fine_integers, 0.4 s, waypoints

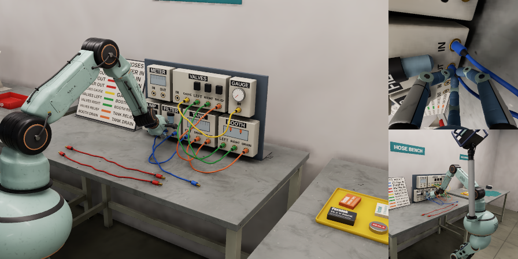R 684 -2 67, 81 23 -54, -58 34 -74, 7, tips 0 -6 145, 10 9 147, -10 10 147. Base. Camera -787 -1092 748, 79 50 -35, 53 -85 1
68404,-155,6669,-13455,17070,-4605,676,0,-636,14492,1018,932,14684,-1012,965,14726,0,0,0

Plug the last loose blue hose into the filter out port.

68119,-112,6468,-13384,16974,-4675,0,0,-420,14383,178,115,14247,-226,68,14295,44,2,1
